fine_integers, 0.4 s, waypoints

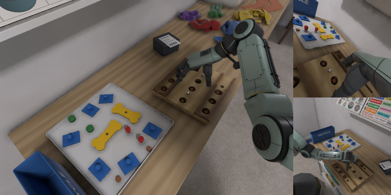R 583 -383 73, 0 0 -100, 87 50 0, 112, tips 20 -10 149, 30 122 150, 8 120 150, -13 48 79. Base. Camera 362 101 573, 47 -42 -78, -69 -72 -3
58317,-38254,7267,-15703,-27199,-50,11188,2044,-988,14851,2962,12249,15005,767,11972,15047,-1348,4816,7917,0,0,0

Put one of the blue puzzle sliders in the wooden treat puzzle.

58388,-37516,8303,-15706,-27197,-50,11231,1984,-824,14826,3111,12012,14961,775,12209,14937,-1350,4816,7927,17,1,0
